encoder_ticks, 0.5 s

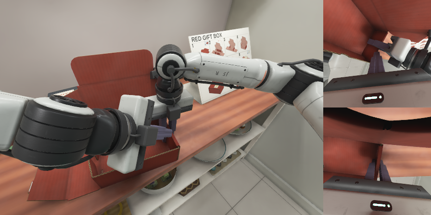R joints 90 34 -82 108 -88 98 -111, 420 -120 25, 0 0 -100, 8 -100 0, 15. L joints 130 18 -115 130 -121 33 10, 375 -102 103, 39 -62 -68, 63 -36 69, 0. Torso joints 254. Base. Camera 152 -23 392, 74 -21 -64, -28 -96 0
3071,2438,1120,3275,1052,3164,789,15,3528,2255,736,3529,676,2424,2159,0,254,0,0,2048

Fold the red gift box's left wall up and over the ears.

3070,2441,1120,3264,1050,3163,780,6,3640,2372,706,3495,1239,2508,1514,0,254,0,0,2048
